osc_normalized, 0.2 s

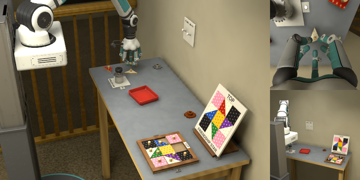R 534 339 72, 1 0 -100, 77 64 1, 35, tips 0 -25 146, 24 -8 146, 15 21 147, -15 21 146, -24 -8 147. Base. Camera 112 -1512 1060, 20 83 -53, 97 -24 0

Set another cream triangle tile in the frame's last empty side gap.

[-0.004, 0.012, -0.067, -0.006, 0.023, 0.027, 0.56, 0.000, 0.000, 0.000, 0.000, 0.000, 0.000, 0.000, 0.000, 0.000, 0.000, 0.000, 0.000, 0.000, 0.000, 0.000, 0.000, 0.000, 0.000]
